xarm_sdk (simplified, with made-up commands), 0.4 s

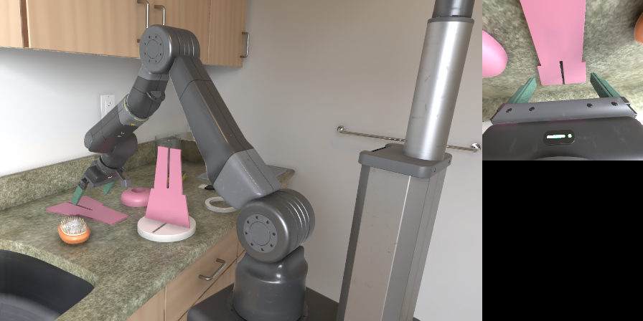R 744 28 57, 53 15 -83, -27 96 0, 110. Base. Camera -293 540 479, 62 -74 -25, -75 -66 8
arm.set_servo_cartesian([743.9, 28.2, 57.1, 179.7, 33.7, -164.7])
arm.set_gripper_position(850)
base.move(0.0, 0.0, 0.0)

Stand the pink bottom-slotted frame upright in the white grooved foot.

arm.set_servo_cartesian([742.7, 28.2, 37.4, 179.9, 33.8, -164.6])
base.move(0.1, -0.1, 0.0)
